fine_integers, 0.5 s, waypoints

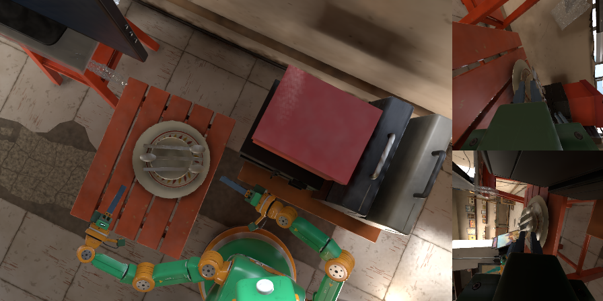R 335 256 558, 10 94 -31, 4 -32 -95, 11. L 165 548 526, 97 -2 -23, 22 -24 95, 11. Camera 343 249 1879, 6 3 -100, 43 -90 -1
33534,25646,55771,-18915,304,-1157,1067,16452,54837,52613,15743,12190,12331,1067

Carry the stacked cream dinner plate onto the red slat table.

33539,25639,57171,-18867,168,-1196,5198,16463,54833,54213,15849,12092,12296,5889
